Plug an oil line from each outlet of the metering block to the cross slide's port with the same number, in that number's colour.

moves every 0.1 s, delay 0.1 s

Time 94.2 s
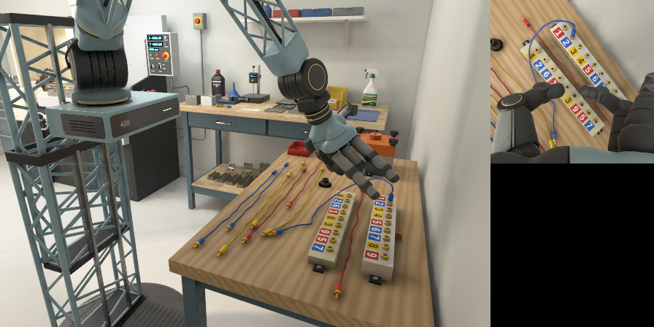C521 R563580441544589511541491409025t500475658i530625657m500523660r470625657e454436410

R474501492490498517500e499500499
R475502492490498517500e506497507
R475502493490498517500
R474503492489499517500
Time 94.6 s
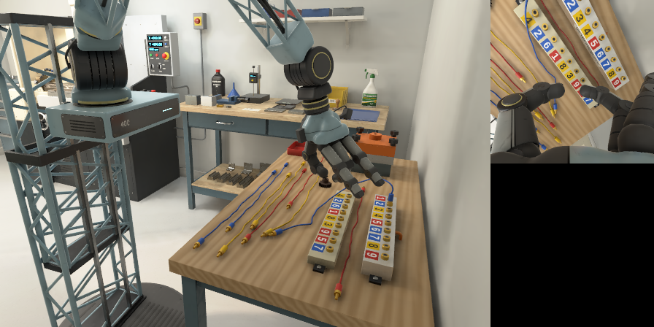C521 R551580437521598498546488412025t500475658i530625657m500523660r470625657e455435412

R474503492489499517500
R474505491489499516500
R472507490488499516500
R471508491488499516500
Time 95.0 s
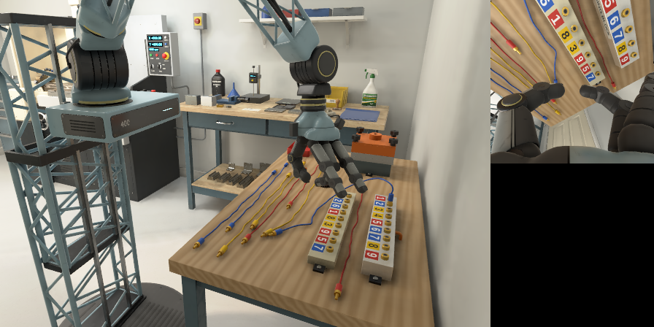C521 R539582432499598482551485415025t500475658i530625657m500523660r470625657e461434418

R470510491488499516500
R469514490488500516500
R467518489488500515500
R470521490489500513500
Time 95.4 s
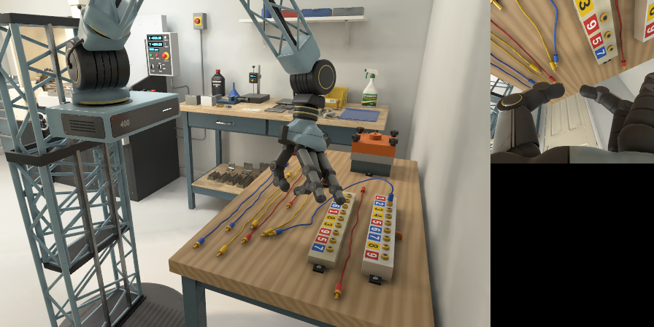C521 R527587428480593468554483418025t500475658i530625657m500523660r470625657e468436422

R474522491491499510500
R481522494494500507500
R488519497496500505500
R495513499
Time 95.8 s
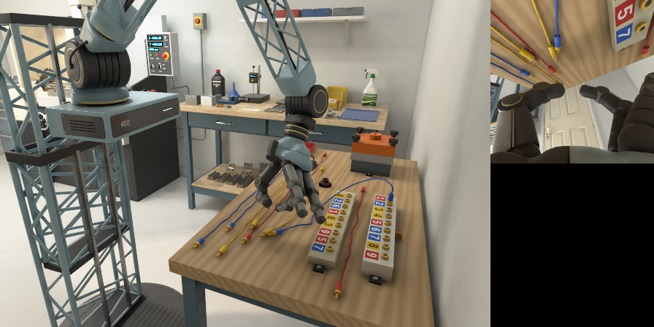C521 R517596424469585458556481420025t500475658i530625657m500523660r470625657e476442424

hold
R499501500
hold
hold
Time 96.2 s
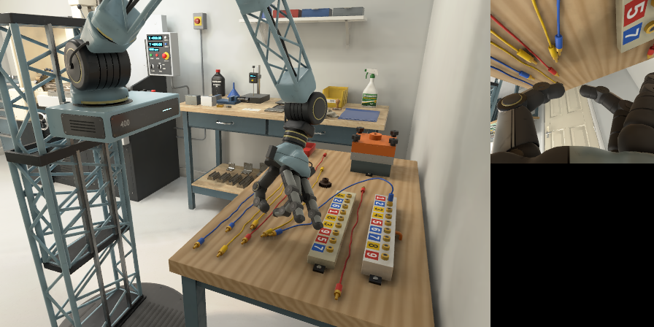C521 R516598424467584457557481420025t500475658i530625657m500523660r470625657e479445424

R504503505500501500500
R507506509499503499500
R511509513499506499500
R512511514498507499500
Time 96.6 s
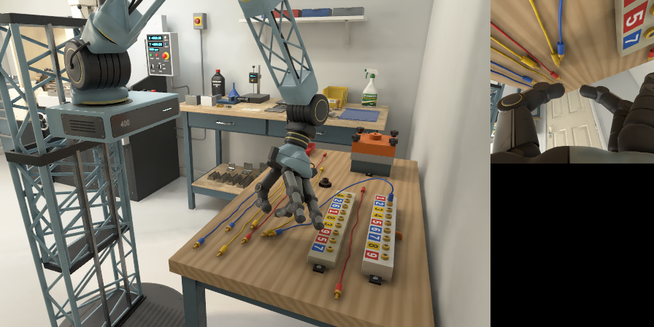C521 R519600428466584458553480418025t500475658i530625657m500523660r470625657e482448426

R511513513498507499500
R510513511499506499500
R507511509499505500500
R504508506
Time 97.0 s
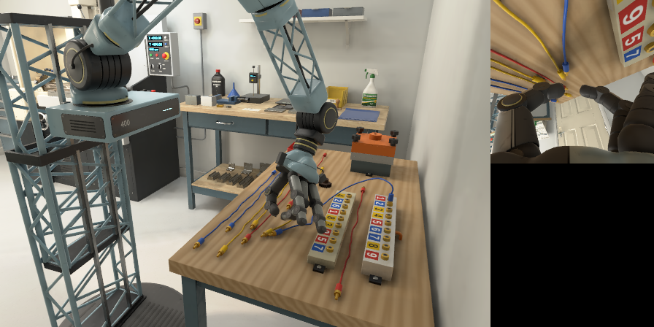C521 R523605433463583459545478413025t500475658i530625657m500523660r470625657e489454428

R502504503500501499500
R501501501
hold
hold
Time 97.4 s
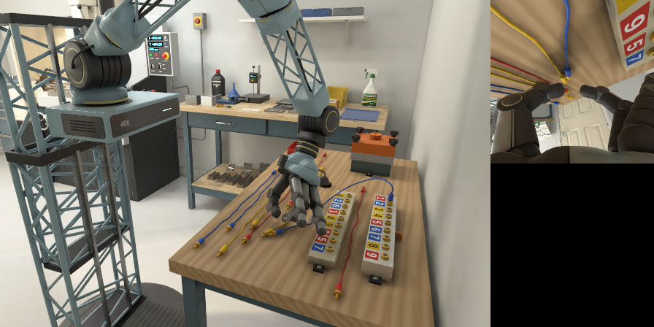C521 R523607433463584460544477413025t500475658i530625657m500523660r470625657e490455428

R501506501
R501512502
R502515502500499501500
R502514502
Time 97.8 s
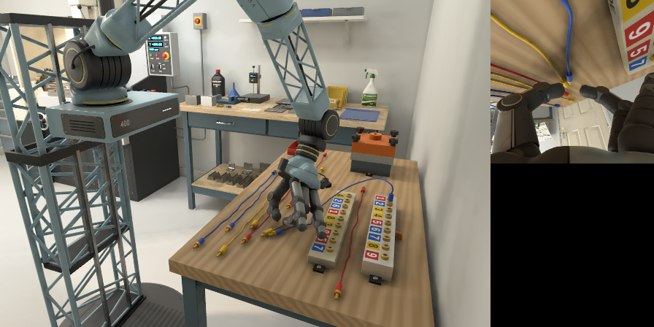C521 R524611434463583459544478413025t500475658i530625657m500523660r470625657e492459428

R500511501
R500507500
R501504497500501499500
R503501495500503499500
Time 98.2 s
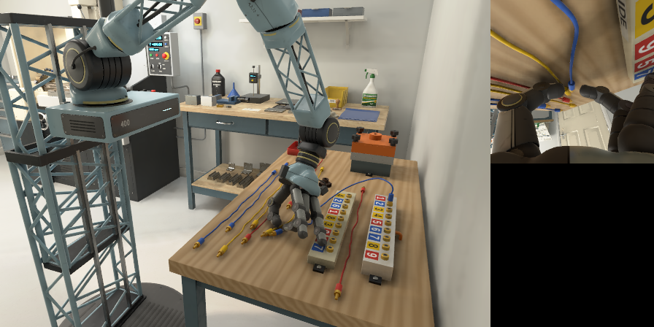C521 R524614434463583459544477413025t500475658i530625657m500523660r470625657e493462428

R503500493500506500500
R503500493500507500500
R503500492499508500500
R504500492499509499500
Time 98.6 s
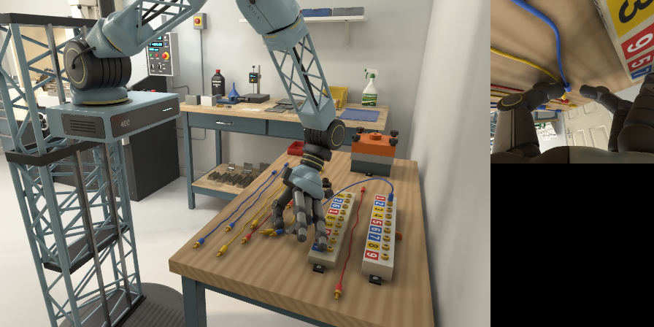C521 R526614431459583463535477409025t500475658i530625657m500523660r470625657e493464426

R503500493499507500500
R503500494499505500500
R502500497500503500500
Rt500501500
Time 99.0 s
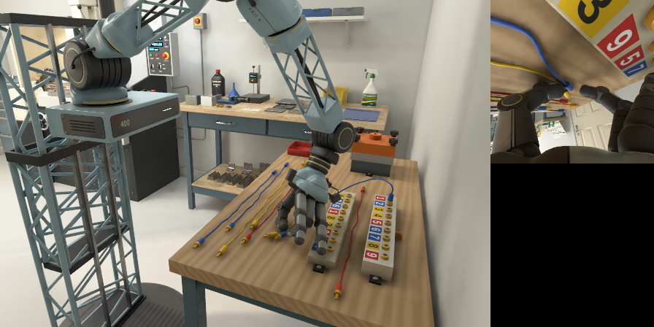C521 R527614429456583466527476407025t500475658i530625657m500523660r470625657e493465424

hold
hold
hold
hold
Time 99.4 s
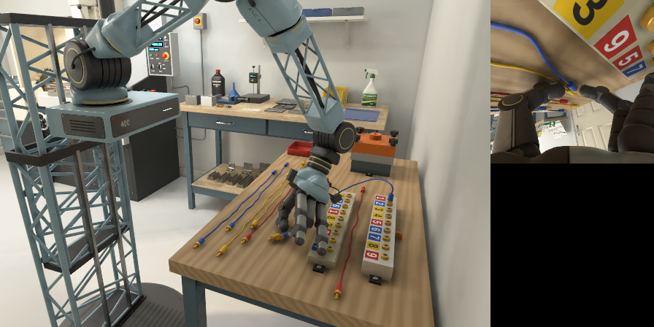C521 R527614429456583466527476407024t500476658i530625657m500523660r470625657e493465424

Rt500499500
hold
hold
hold
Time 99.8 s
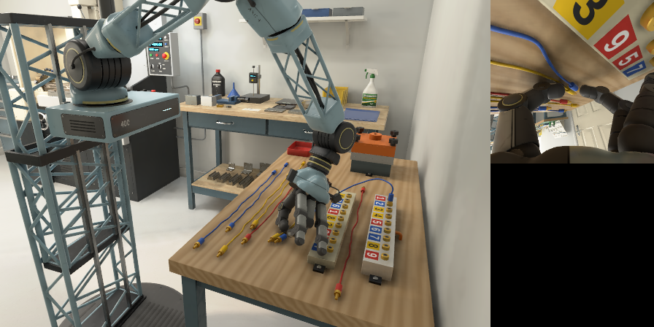C521 R527614429456583466527476407025t500475658i530625657m500523660r470625657e493465424

hold
hold
hold
hold
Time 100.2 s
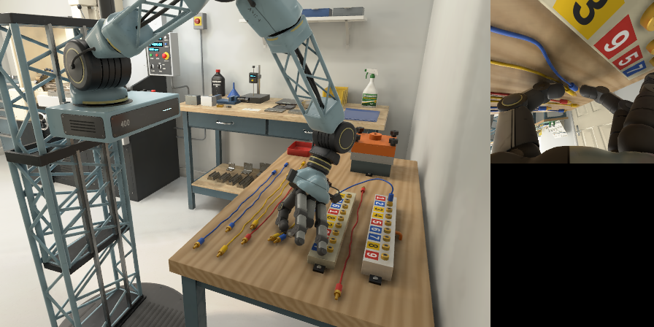C521 R527614429456583466527476407025t500475658i530625657m500523660r470625657e493465424

hold
R500493500
R500485500500500499500t500499500
R501479501501500497500
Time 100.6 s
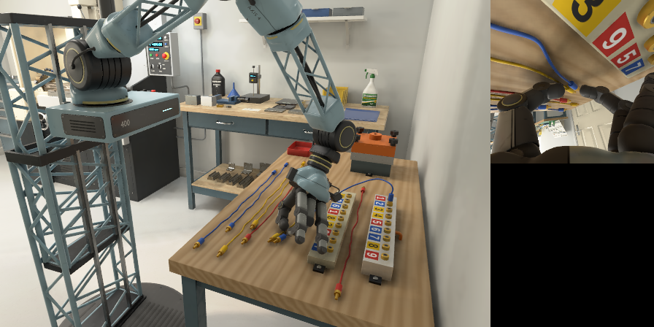C521 R527611429457583466527476407025t500475658i530625657m500523660r470625657e491463424

R503478503502499494500
R506481506503497491500
R509484509504497488500
R512487511506497486500
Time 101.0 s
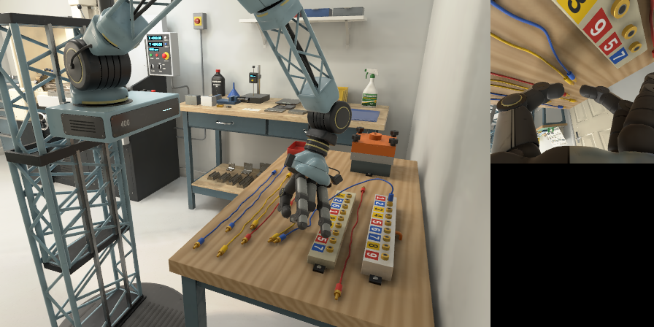C521 R530603431469590468527476407025t500474658i530625657m500523660r470625657e484452424

R514490511506496484500
R515492512506496484500
R514492514506496484500
R514493513506497486500
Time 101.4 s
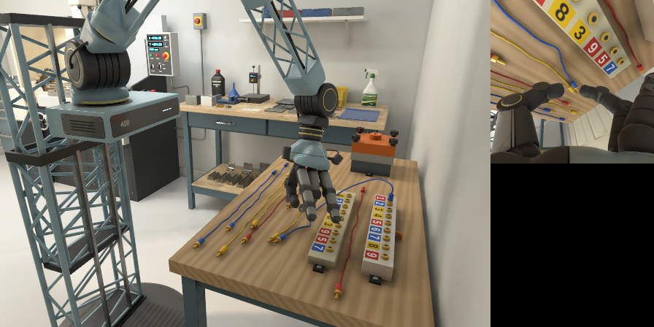C521 R536600436489596474528478406026t500474658i530625657m500523660r470625657e478445423

R514496512505497488500
R511505508503498492500e499496503
R505512504502499495500
R502509502
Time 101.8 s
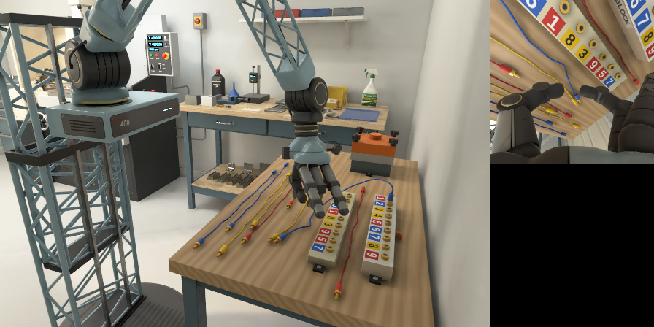C521 R542601441505598480528479406026t500474658i530625657m500523660r470625657e475441424

R500503500
hold
hold
hold
R500507499500499500500
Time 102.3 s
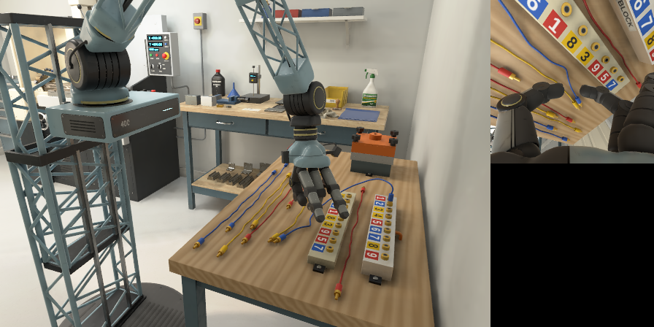C521 R542602441506598480528479406026t500474658i530625657m500523660r470625657e475442424

R500514499500497500500
R500519499500496500500
R500519499500496500500
R500519500
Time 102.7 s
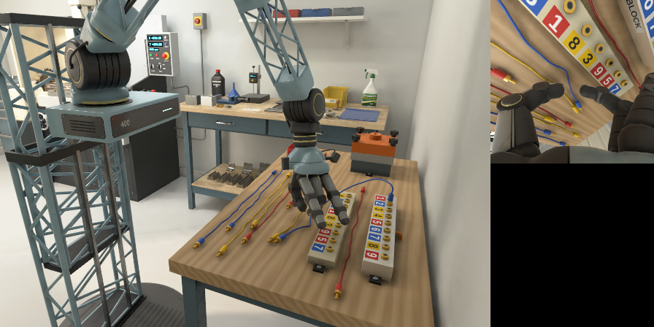C521 R542608440507598481532480407026t500474658i530625657m500523660r470625657e479446422

R500517500
R500514500
R499511500
R499508500
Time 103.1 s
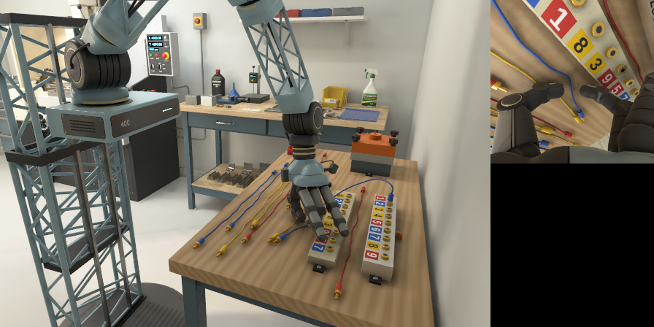C521 R542614440507598481533480408026t500474658i530625657m500523660r470625657e482450422

R500506500
hold
Rt500499501
R500504499
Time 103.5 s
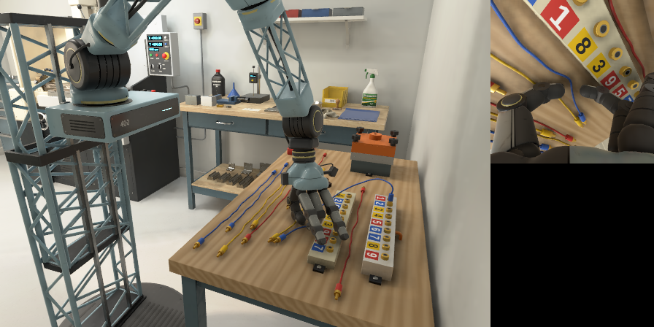C521 R542616440507598482533481408025t500475657i530625657m500523660r470625657e482452421

Rt500499502
Rt500501501m500498500
Rt500505501m500495500
R500503499
Rm500495500
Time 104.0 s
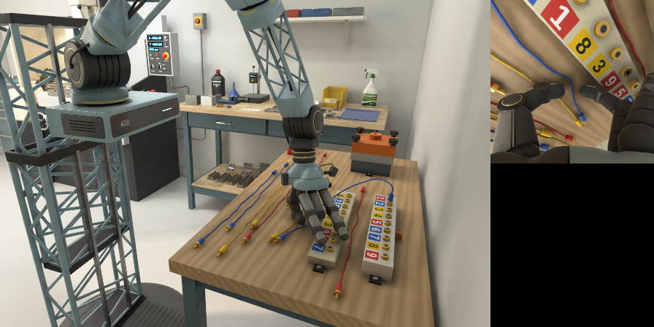C521 R542616441506598482533481408021t500477657i530625657m500520660r470625657e482452421

Rt500499500m500495500
Rt500499500m500495500
R500503498498500499500m500495500
Rm500495500
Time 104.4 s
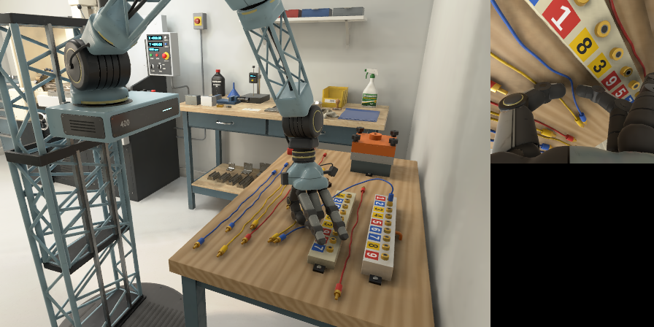C521 R542616441507598482533481408015t500476657i530625657m500515660r470625657e482451421

Rm500495500
Rm500495500
R500503498m500495500
Rm500495500
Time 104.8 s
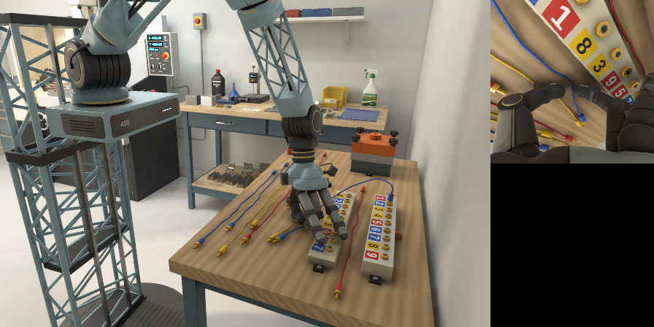C521 R542616441507598482533480408010t500476657i530625657m500510660r470625657e482451422

Rm500495500
Rt500503500m500498499r500499501
Rt500508498i500497502m500493495r500496503
Rt500512496i500494505m500487491r500493506
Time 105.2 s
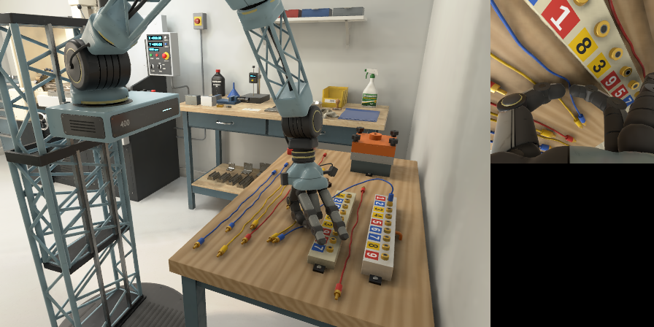C521 R542616441507598482533480408005t500477657i530625657m500504660r470625657e482451422

Rt500514494i500493506m500484489r500493506
R500503498t500512495i500492506m500487492r500492506
Rt500511496i500492506r500492506
R500504498t500511496i500492506r500492506
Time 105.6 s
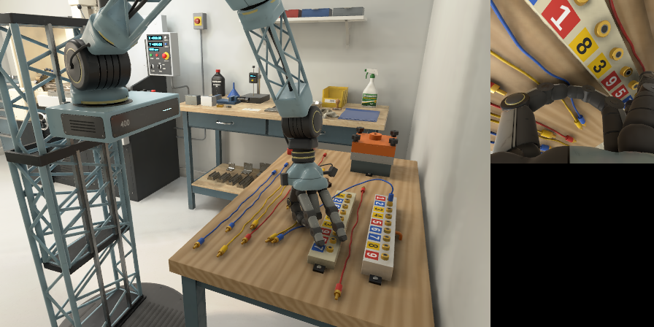C521 R542616441507598481533480408000t500482656i530616664m500500656r470616664e482452422

Rt500511496i500492505m500486492r500492505
R500505499i500492505r500492505
Rt500512495i500492505r500492505
Ri500492505m500485491r500492505
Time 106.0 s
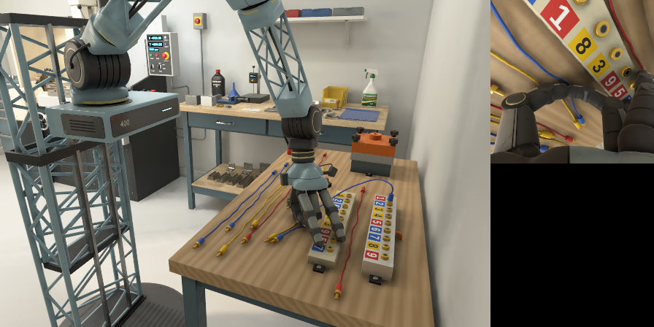C521 R542616440508598480533479408000t500483656i530613666m500500657r470613666e483451423

R500507499i500492505r500492505
Ri500492505r500492505
Rr500492505
Ri500492505r500492505
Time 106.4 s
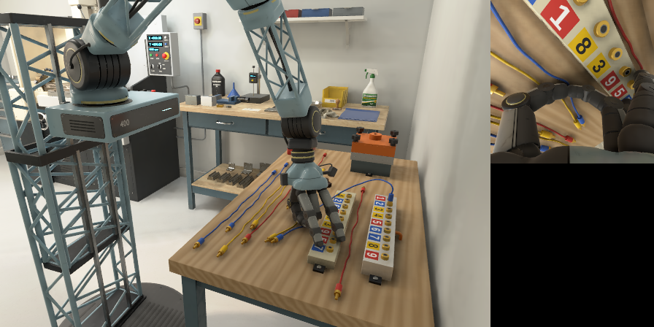C521 R542616440508598480533478408000t500483657i530611667m500500658r470611667e483451423

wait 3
Ri500492505
Rr500492505
hold
hold
R500503499
R500498500i500492505
R499494500i500492505m500485490r500492505
R499490500t500512494i500492505r500492505
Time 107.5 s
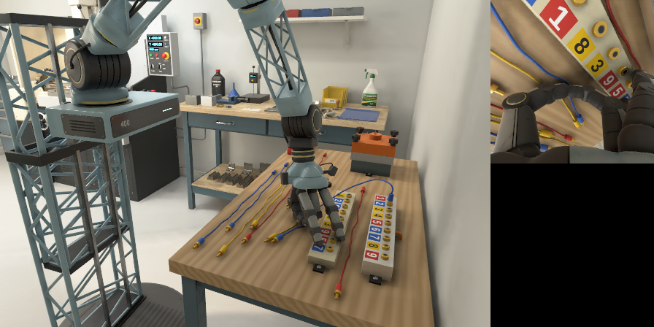C521 R542615440508598480533478408000t500483657i530608670m500500658r470608670e482451423

R500485500i500492505r500492505
R500483500i500493503r500494503
R500483500i500496502
R500484500t500510495i500495502m500491492r500496502
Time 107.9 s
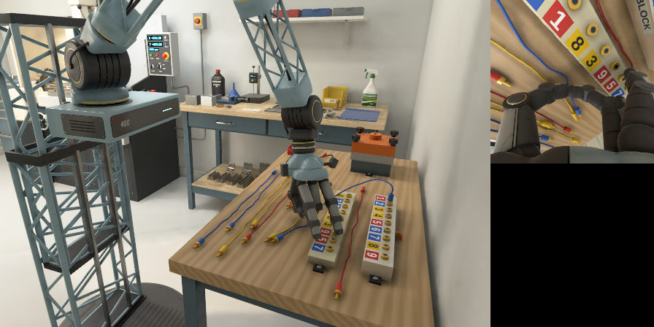C521 R542608440508598480533479408000t500483657i530597675m500500658r470598675e478445423

R500490500t500506497i500491504m500497496r500492504
Rt500501499m500503499r500491504
Rt500499500i500496501m500505501r500498500
Ri500508496r500507496
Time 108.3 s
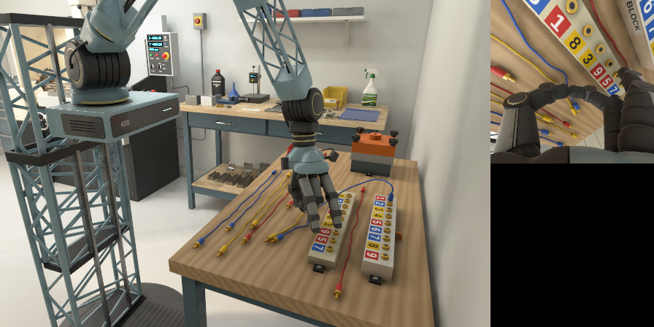C521 R542606440507598480533479408000t500483657i530589679m500504658r470590679e477444423

R499500499500499500500t500499500i500513494r500512494
R494499495500497499500t500498500i500516492m500504501r500515492
R489499491501494496500t500496500i500517490m500510501r500517490
R485500488502490494500t500495500i500516490m500513501r500516490
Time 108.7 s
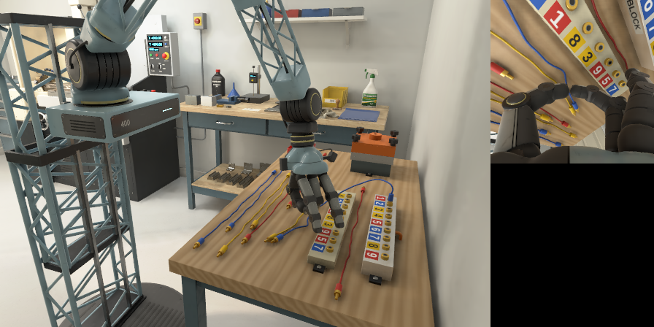C521 R540605439509598481536479409002t500482657i530603672m500508659r470604672e476443423

R484501487502487493500t500496501i500516489m500511501r500516489
R484503487503486492500i500512491r500512490
R484504488504486492500i500509493r500508493
R484506488504486492500
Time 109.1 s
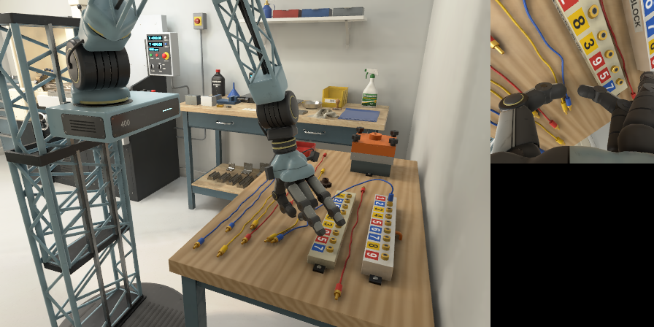C521 R533606433524596489552477418019t500478658i530622659m500520660r470622659e466438417

R486507488504487493500t500501500m500499500
R488507490503490495500t500501500
R491505493502494496500
R495503497501497498500
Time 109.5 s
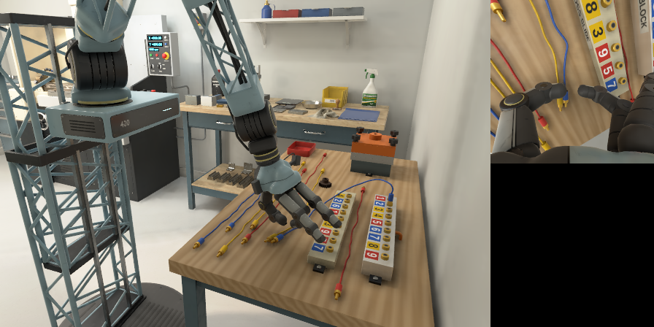C521 R528609429533594496562476425018t500478658i530625657m500519660r470624657e458441407

R498501498
hold
hold
R499503500500504500500
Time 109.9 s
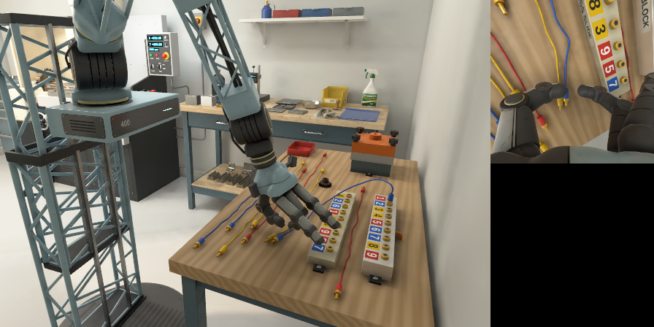C521 R527609428534594497563476426018t500479658i530625657m500519660r470624657e455443403

R499506500500508500500
R500507500500510499500
R500507500499510499500e497518484
R499508500499508499500
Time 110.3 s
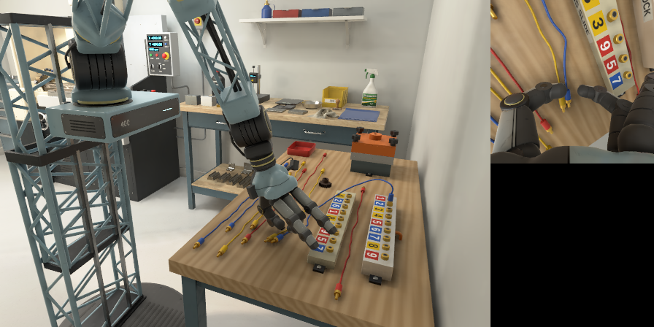C521 R527612428534594493552475419017t500479658i530625657m500519660r470624657e454449398

R500509501500505500500
R500508500500502500500
R500505500
R500503500
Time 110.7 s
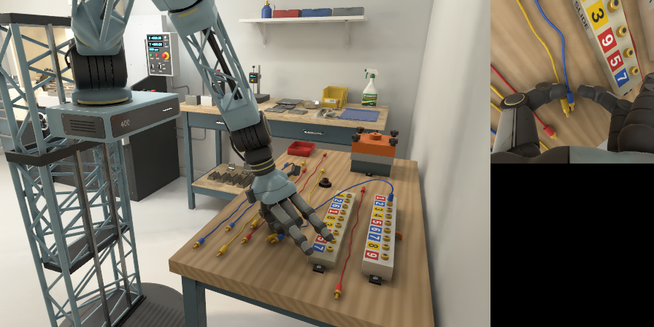C521 R527615428533594491548475416017t500479657i530625657m500519660r470624657e454453396

hold
Rt500499501
hold
hold
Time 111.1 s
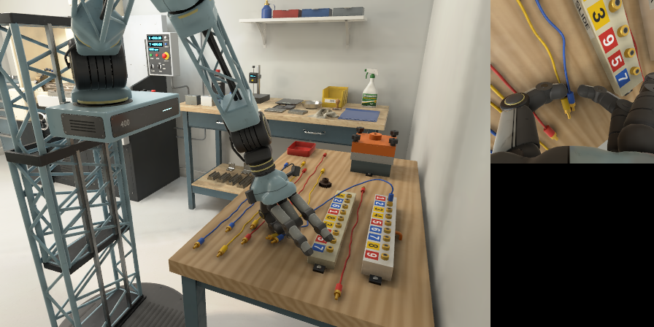C521 R527615428533594491549475416017t500479657i530625657m500519660r470624657e455453395

Rt500502501m500496500
Rt500504501m500495500
Rm500495500
Rt500503501m500495500
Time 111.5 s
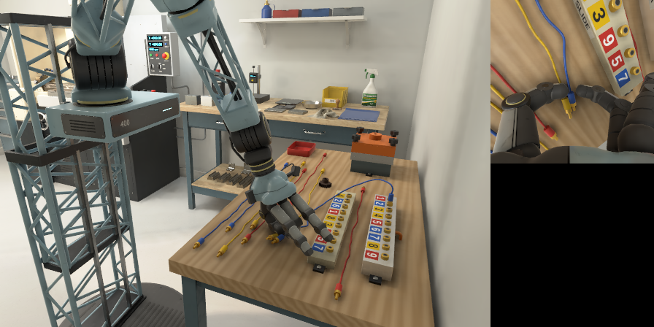C521 R527615428533594491549475416009t500482657i530625657m500515660r470624657e455454395

Rt500503501m500495500
R500501500t500503501m500495500
Rt500503501m500495500
Rt500504500m500495500
